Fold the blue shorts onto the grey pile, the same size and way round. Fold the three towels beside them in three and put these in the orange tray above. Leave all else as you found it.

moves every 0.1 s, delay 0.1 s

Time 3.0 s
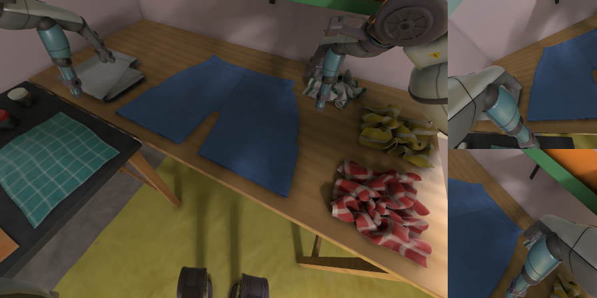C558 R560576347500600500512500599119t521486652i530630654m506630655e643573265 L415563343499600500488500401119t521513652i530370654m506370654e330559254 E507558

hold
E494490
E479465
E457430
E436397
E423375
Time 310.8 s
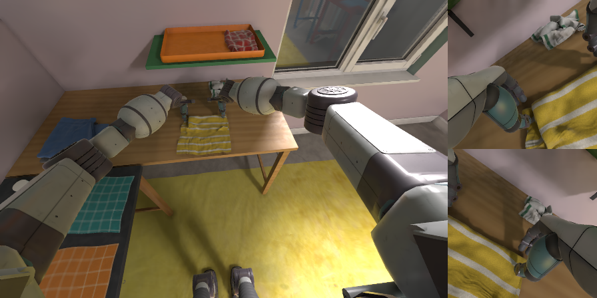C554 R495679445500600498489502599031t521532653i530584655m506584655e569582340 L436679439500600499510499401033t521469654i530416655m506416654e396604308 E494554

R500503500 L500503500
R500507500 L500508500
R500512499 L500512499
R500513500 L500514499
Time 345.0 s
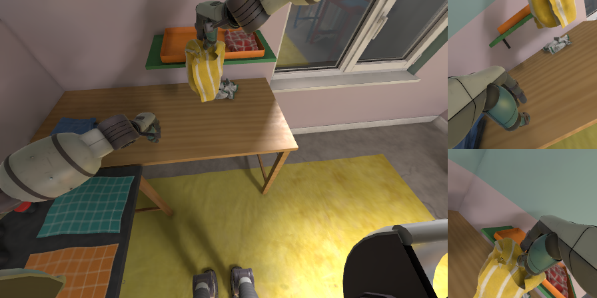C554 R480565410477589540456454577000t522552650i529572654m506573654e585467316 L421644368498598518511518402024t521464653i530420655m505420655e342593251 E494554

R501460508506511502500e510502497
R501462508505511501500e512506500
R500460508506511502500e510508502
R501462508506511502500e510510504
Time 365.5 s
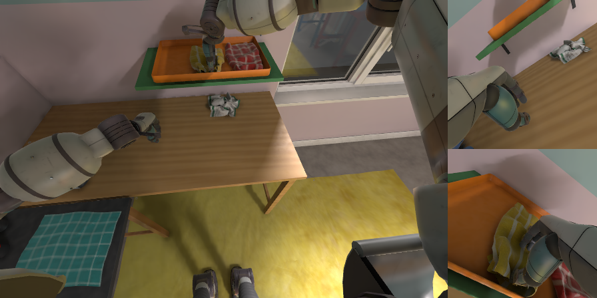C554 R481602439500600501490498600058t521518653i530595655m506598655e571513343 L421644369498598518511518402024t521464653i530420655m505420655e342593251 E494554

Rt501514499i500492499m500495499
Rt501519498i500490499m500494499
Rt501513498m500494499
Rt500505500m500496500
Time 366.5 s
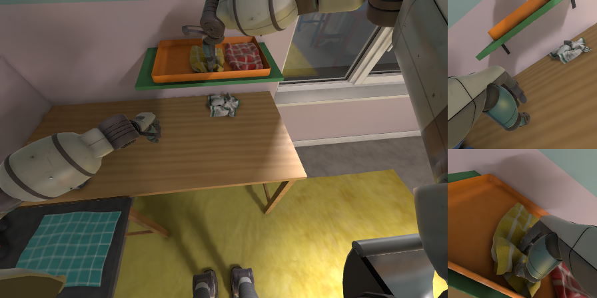C554 R481602439500600502490498600032t522533652i530584654m506589654e571513343 L421644369498598518511518402024t521464653i530420655m505420655e342593251 E494554

R500488500502500500500t500499500i500499500m500499500
R500482500503500500500t500498500i500502500m500498500
R501478500504500500500t500495500i500506500m500502500
R501479500503500500500t500492500i500509500m500506500e503487496
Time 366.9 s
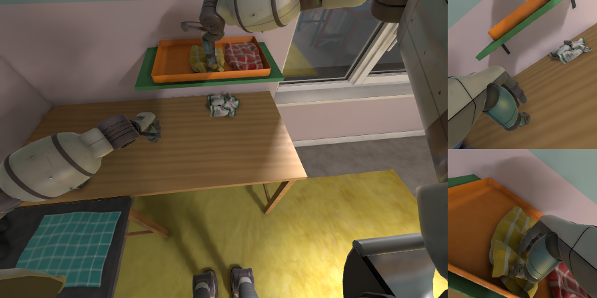C554 R481598439499600504490496599035t521531653i530585654m506588655e572511342 L421643369498598518511518402024t521464653i530420655m505420655e342593251 E494554

R500488500502500500500t500492500i500508500m500508500
R500497500m500505500
hold
hold
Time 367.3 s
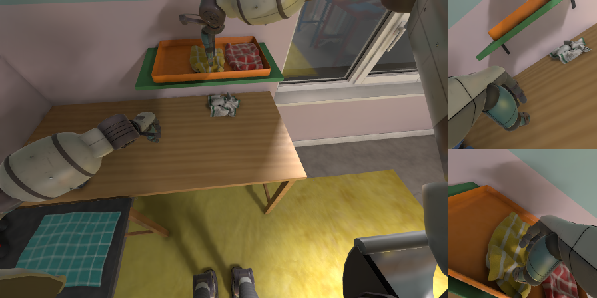C554 R481592439499600507490493599052t521522653i530594655m506595655e573508342 L421644368498598518511518402024t521464653i530420655m505420655e342593251 E494554

hold
hold
R496497507498500500500 L500500500
R492495514497500500500 L500500500
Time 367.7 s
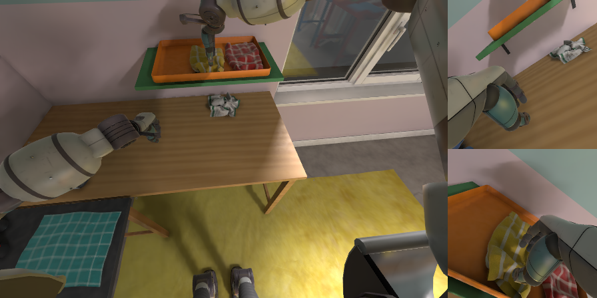C554 R481592439499600507490493599053t521521653i530595655m506595655e573508341 L421643368498598518511518402024t521464653i530420655m505420655e341593251 E494554

R490494519496500500500
R490495517496500500500
R494496511
R497498504
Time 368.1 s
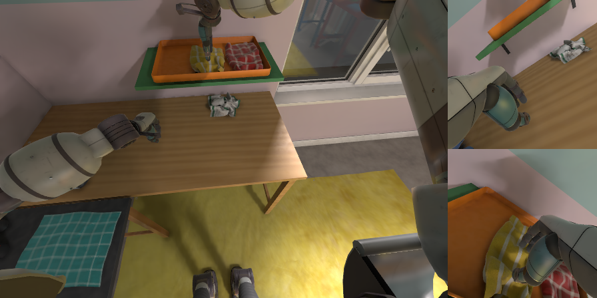C554 R478589445499600502490498600053t521521653i530595655m506595655e567510343 L421644368498598518511518402024t521464653i530420655m505420655e342593251 E494554

hold
hold
R501500500
hold
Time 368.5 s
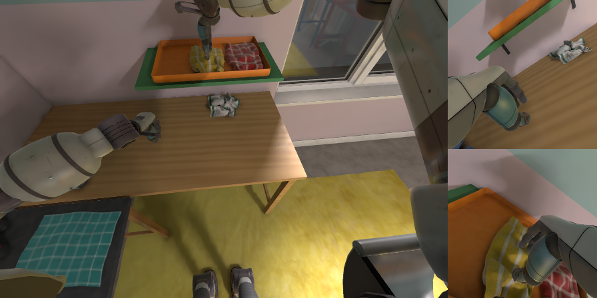C554 R477589446499600502490498600053t521521653i530595655m506595655e566511344 L421643369498598518511518402024t521464653i530420655m505420655e341593251 E494554

hold
R500501501
hold
hold
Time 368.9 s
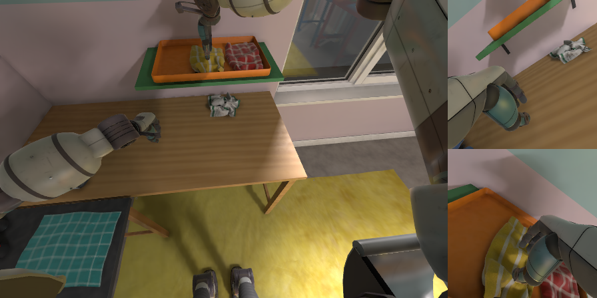C554 R478589446499600502490498600053t521521653i530595655m506595655e566511344 L421643368498598518511518402024t521464653i530420655m505420655e342593251 E494554

R500500500
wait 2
Rt500497501i500504500m500501500
Rt500482501i500521497m500512499
Rt499462496i500544489m500533494
Rt499448484i500551481m500551484
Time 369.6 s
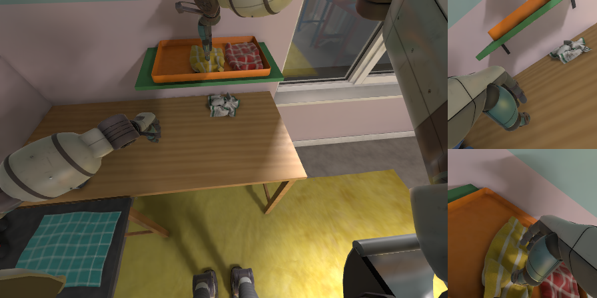C554 R478589446499600502490498600076t521509654i530609653m506603654e566511344 L421643368498598518511518402024t521464653i530420655m505420655e342593251 E494554

Rt501455477i500541479m500546481
Rt499474483i500521487
Rt501490491i500509494m500514491
Rt500497495
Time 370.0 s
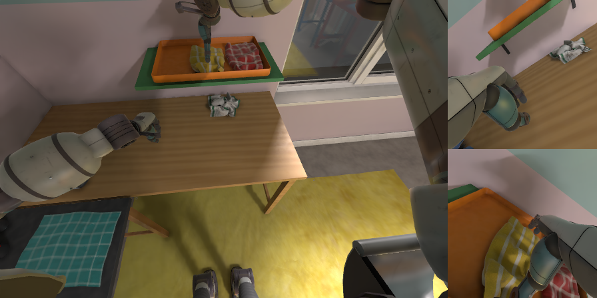C554 R478589446499600502490498600119t521458633i530658632m506655635e566511344 L421643368498598518511518402024t521464653i530420655m505420655e342593251 E494554

Rt501498497i500501499
R500501501t500503501i500496503m500498502
R499503502i500496503m500497503
R498506503499500499500
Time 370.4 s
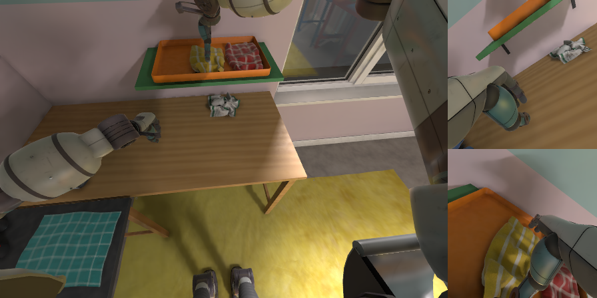C554 R478589446499600502490498600119t522457631i530658632m506658633e566511344 L421643368498598518511518402024t521464653i530420655m505420655e342593251 E494554

R497507503t500504504i500496504m500496504
R497507504t500503502i500498501m500499500e493502501
R497507503t500501500i500501500m500499500
R498506503t500502503i500498502m500497503
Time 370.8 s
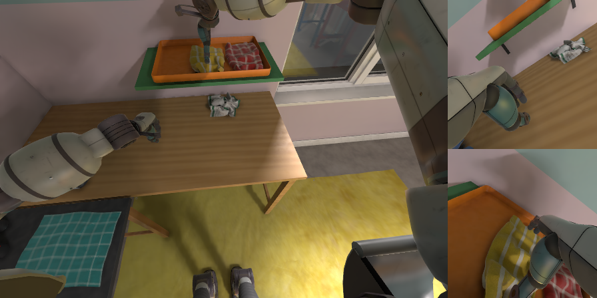C554 R477592447500600501490499600119t522461634i530654635m506655636e564513344 L421644368498598518511518402024t521464653i530420655m505420655e342593251 E494554

R498507503t500505506i500494506m500494506
R498507504t500509507i500490508m500491508
R498507504499500500500t500510507i500495504m500495504
R498507504t500509505i500495504m500495504
